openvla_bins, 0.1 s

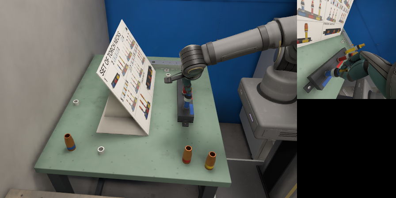R 144 -35 813, 19 75 64, 1 -65 76, 9, tips 13 28 105, 20 45 105, 6 53 106. Base. Camera 627, 0 -77 -64

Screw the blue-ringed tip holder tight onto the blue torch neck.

128 128 128 130 136 103 50 128 125 128 128 132 128 128 131 128 128 128 128
